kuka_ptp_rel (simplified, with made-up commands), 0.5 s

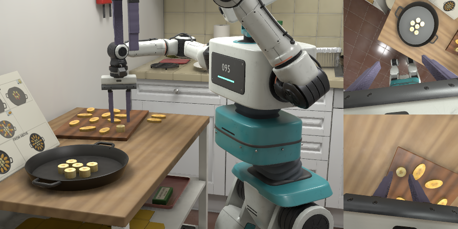R joints 74 96 -72 111 92 -91 -59, 335 -488 64, 0 0 -100, 96 -27 0, 48. L joints 147 -14 -136 37 -14 109 -140, 440 -19 405, 0 0 -100, 0 -100 0, 128. Torso joints 340. Base. Camera 804 1228 556, -36 -90 -26, -93 37 -1

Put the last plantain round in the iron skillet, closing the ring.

R: PTP_REL {A1 -2.53, A2 -0.59, A3 -2.14, A4 -0.44, A5 -1.68, A6 3.85, A7 0.39}
L: PTP_REL {A1 0.10, A2 0.11, A3 0.02, A4 0.23, A5 0.01, A6 -0.10, A7 0.02}
